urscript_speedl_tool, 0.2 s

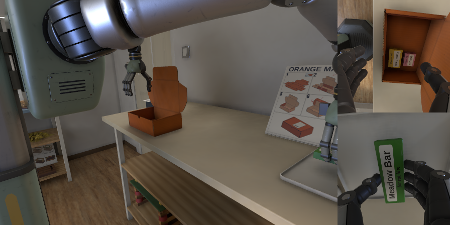R 424 268 489, 2 100 0, -82 1 -58, 35, tips 0 -29 145, 23 24 147, 0 24 147, -23 24 147. L -155 134 1013, 0 100 0, 79 0 61, 95, tips 0 57 145, 23 -56 146, 0 -56 147, -23 -56 147. Base. Camera 326, -2 24 97, 100 7 0

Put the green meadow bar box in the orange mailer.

speedl(in_tool([-0.111, 0.041, -0.161, -0.03, -0.03, 0.13]), a=5) # right
rq_move(214) # right
set_thumb([0.000, 0.000, 0.000]) # right
set_index([0.000, 0.000, 0.000]) # right
set_middle([0.000, 0.000, 0.000]) # right
set_ring([0.000, 0.000, 0.000]) # right
speedl(in_tool([0.001, -0.002, -0.001, 0.00, 0.00, 0.00]), a=5) # left
rq_move(61) # left
set_thumb([0.000, 0.000, 0.000]) # left
set_index([0.000, 0.000, 0.000]) # left
set_middle([0.000, 0.000, 0.000]) # left
set_ring([0.000, 0.000, 0.000]) # left
set_base([0.000, 0.000, 0.00])
